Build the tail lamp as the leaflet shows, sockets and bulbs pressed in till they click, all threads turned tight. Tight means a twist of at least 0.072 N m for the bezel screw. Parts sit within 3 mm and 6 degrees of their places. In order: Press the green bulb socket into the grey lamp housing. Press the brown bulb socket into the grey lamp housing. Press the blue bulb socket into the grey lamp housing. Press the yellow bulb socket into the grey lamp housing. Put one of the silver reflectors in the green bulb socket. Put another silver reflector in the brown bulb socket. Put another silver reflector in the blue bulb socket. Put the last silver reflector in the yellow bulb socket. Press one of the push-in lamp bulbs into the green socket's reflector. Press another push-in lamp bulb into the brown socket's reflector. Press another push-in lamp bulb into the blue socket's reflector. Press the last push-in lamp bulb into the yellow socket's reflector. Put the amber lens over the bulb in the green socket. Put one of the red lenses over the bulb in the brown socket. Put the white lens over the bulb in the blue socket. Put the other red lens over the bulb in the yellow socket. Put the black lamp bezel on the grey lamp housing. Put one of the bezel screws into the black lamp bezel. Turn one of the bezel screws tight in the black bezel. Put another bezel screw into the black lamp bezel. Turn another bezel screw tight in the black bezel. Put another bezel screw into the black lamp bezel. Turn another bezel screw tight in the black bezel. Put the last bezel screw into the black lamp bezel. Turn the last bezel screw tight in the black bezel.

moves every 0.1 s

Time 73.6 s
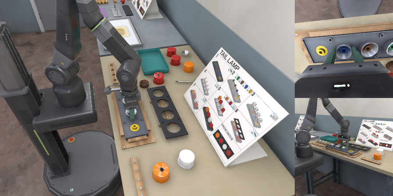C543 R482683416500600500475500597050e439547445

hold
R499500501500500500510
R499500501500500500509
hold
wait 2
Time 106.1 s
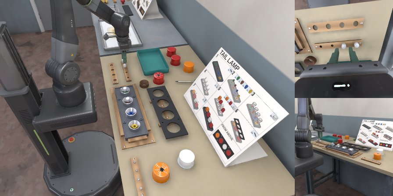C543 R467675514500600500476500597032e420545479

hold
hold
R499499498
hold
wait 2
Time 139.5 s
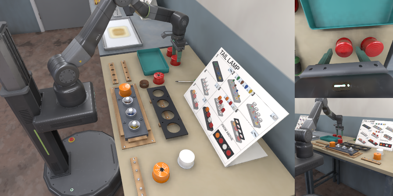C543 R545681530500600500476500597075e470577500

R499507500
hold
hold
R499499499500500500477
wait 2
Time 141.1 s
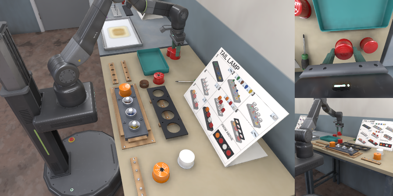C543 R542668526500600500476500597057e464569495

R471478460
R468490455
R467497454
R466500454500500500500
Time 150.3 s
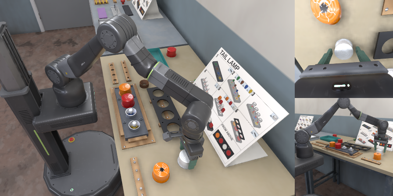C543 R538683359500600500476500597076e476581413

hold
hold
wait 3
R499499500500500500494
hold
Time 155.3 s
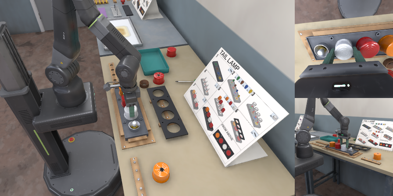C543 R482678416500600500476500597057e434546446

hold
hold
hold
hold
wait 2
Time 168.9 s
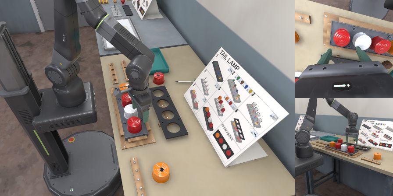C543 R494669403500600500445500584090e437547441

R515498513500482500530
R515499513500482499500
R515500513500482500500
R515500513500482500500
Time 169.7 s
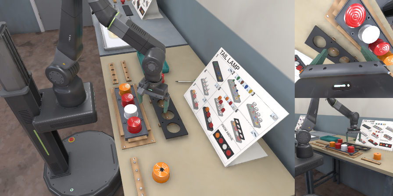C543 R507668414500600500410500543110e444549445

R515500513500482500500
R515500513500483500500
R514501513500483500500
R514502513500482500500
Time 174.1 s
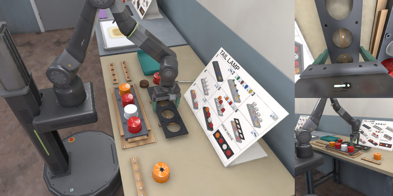C543 R522683426500600500403500475099e462559449

R486460501
R475458501
R462467500
R451480500
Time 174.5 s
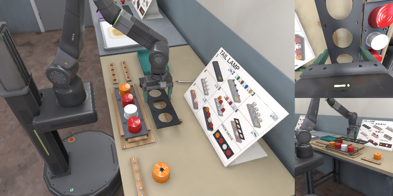C543 R509668426501600500403501475099e446550450

R446492500
R446498500
R449501501
R453503501
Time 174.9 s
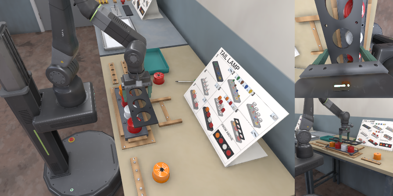C543 R487668426501600500403501475099e428544451

R466506500
R480509500
R491506500
hold
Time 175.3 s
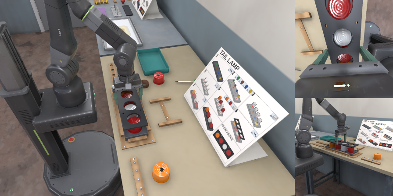C543 R479671426500600500403500475099e423543451

hold
R500499501
hold
hold
R500500501
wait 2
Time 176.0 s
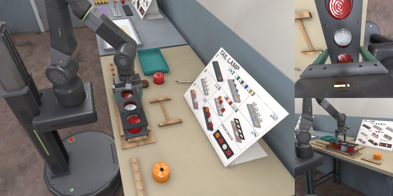C543 R479671426500600500403500475099e424543451

hold
R500506500
R500513500
R500516501
R500514501
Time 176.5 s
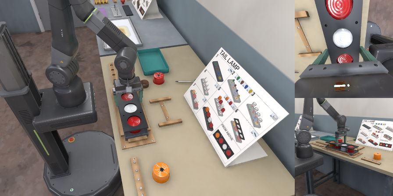C543 R480675426500600500403500475099e428544451

R499513500
R499513500
R499514501
R500512501
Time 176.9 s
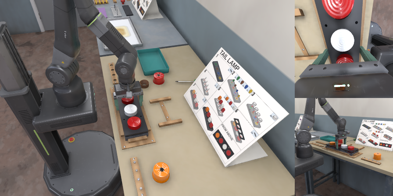C543 R479682426500600500403500475099e435546450

R500507500
R499501500
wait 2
R499501500500501500510
hold
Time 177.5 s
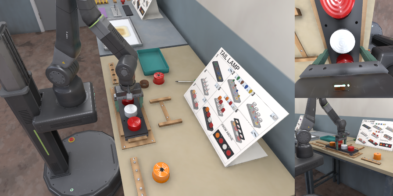C543 R480683426500600500403500476099e437546449

hold
hold
hold
hold
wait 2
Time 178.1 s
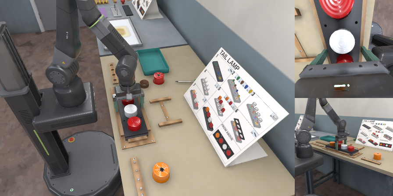C543 R479684426500600500403500476109e437546449

hold
hold
R500486499500501499500
R501473494500503499500
R501467479500505500500
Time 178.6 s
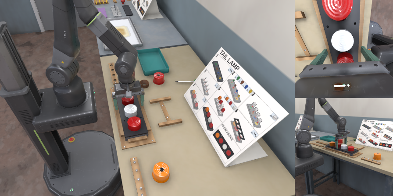C543 R480678425501600500402501478109e431545450

R503471463500506501500
R505482452500507500500
R506492448500507500460
R506498446499507500460
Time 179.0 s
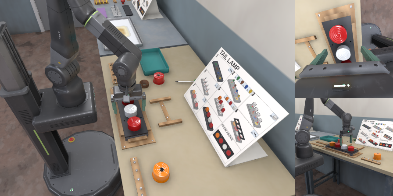C543 R482670406501600501401501488109e430545444

R506500445499507500460
R506500445499507500500
R506500446499507500460
R506501446500507500460
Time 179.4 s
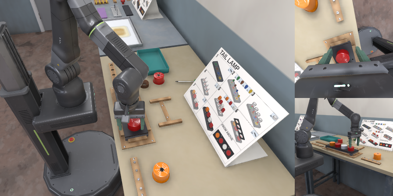C543 R485670382501600500400501499068e437549432

R506501447500507500460
R505505449499506500473
R504510456499506500500
R503515471499505500500
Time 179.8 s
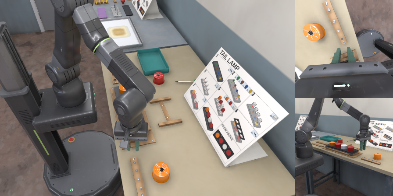C543 R488672360500600501400500508020e444556418

R501516486499503500500
R500510496
hold
hold
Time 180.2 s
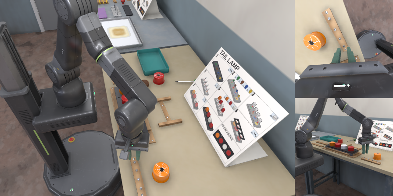C543 R488677356500600500401500511020e447559415

hold
R500501501
R500503501
hold
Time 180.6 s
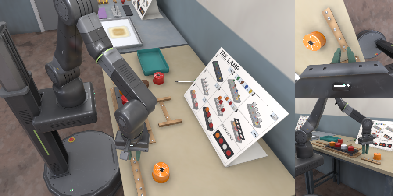C543 R488678356500600500401500511020e447559414

hold
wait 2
R499510501
R499520501
R500521501
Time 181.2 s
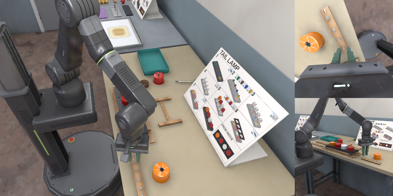C543 R488682356500600500401500511020e449561413

R500515502
R499508502
hold
hold
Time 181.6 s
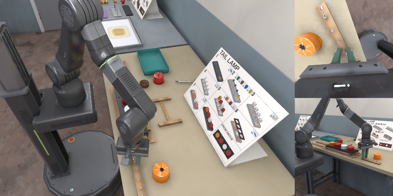C543 R488686356500600500401500511020e451563411

R499499501500500500480
hold
hold
hold
hold
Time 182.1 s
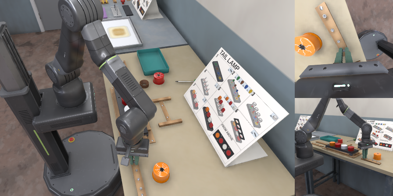C543 R488686356500600500401500511007e451563411

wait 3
R500488501
R499476502500501500500
R497463510500503500500
R494458520500505500500
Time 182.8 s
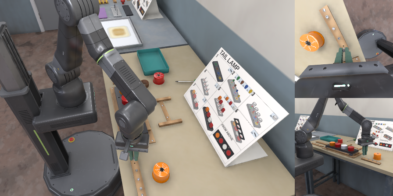C543 R488677358500600500401500513007e447558416

R491464535500506500500
R488477546500506500500
R486489553500505500500
R486497555501505500500
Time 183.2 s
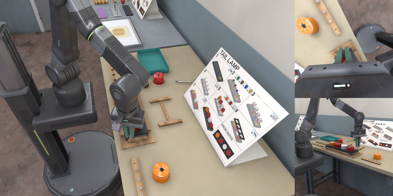C543 R483666376501600499402501521007e436549430

R486500555501505500500
R486500555501505500500
R485499555500506500500
R485499555500506500500
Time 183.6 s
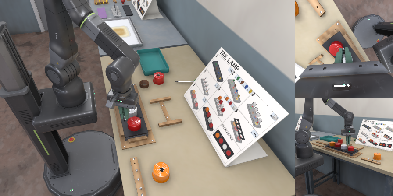C543 R477666399501600499404501529007e426544443

R486500556501505500500
R486500556501505500500
R487500555501505500500
R487501554501505500500
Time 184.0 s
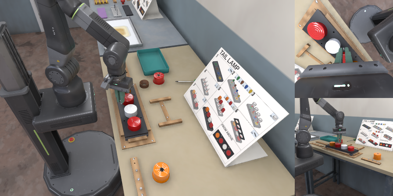C543 R471667423501600499407501537007e413541452

R487504552501505500500
R488509547501505500500
R493515530501504500500
R498517514
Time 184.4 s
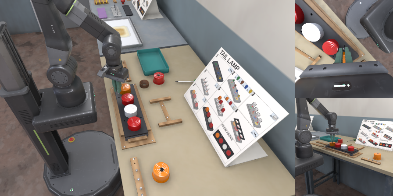C543 R465670442501600499410501543007e408541455

R500512504
R500504501
hold
hold
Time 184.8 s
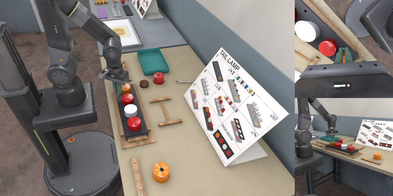C543 R465673443501600500410500544007e411541455

hold
hold
R500502500
R500504500
hold
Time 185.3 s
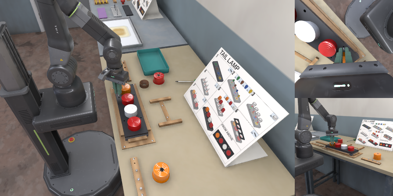C543 R465675443500600500410500543007e412541455

hold
hold
R500503500
R500507500
R500508500
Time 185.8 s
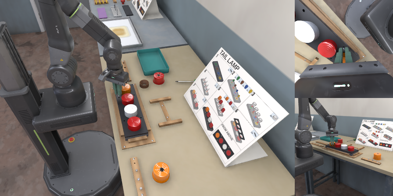C543 R466676443501600500410501543007e414541456

R500507501
R500507501
R500507500
R500507500
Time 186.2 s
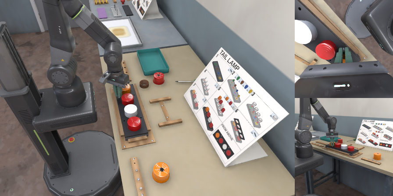C543 R466679443501600500410500543007e419542456

R499506500
R499504500
hold
hold
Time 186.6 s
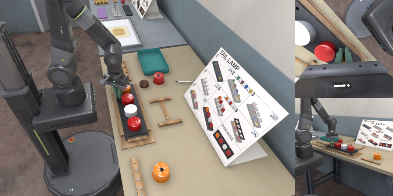C543 R465681443501600500410501543007e421542456

R500501501500522500500
R500501501500545500500
R500501501500554500500
R500501501501554500500
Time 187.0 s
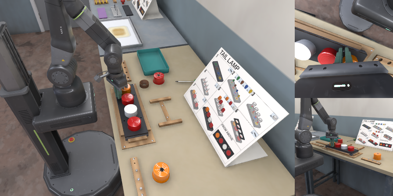C543 R466681443501600500444501583007e421542456

R500501501501554500500
R501501501500554500500
R501501501500554500500
R501501501501554500500
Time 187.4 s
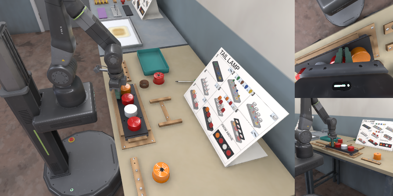C543 R466681443500600499519501598007e421542456

R501501500501554500500
R501501500500555500500
R501501500500555499500
R501500500500554499500
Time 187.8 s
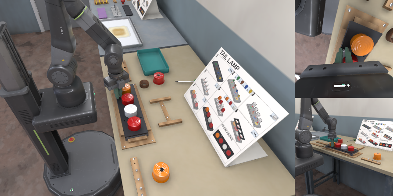C543 R465681443500600500584500554007e421542456

R501500500500554500500
R501500500500554500500
R501500500500554499500
R500500500500553499500
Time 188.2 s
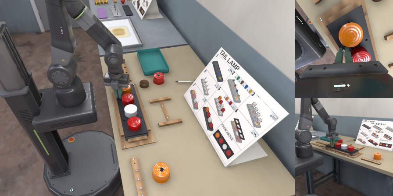C543 R466681443500600500597500477007e421542456

R500500500500553500500
R500500500500554500500
R500500500500554499500
R500500500500550499500
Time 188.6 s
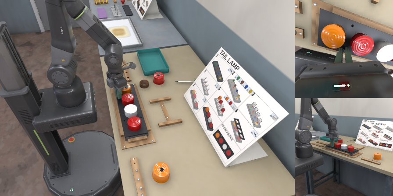C543 R466681443500600500551500414007e421542456

R500500500500531500500
R500500500500511500500
hold
hold
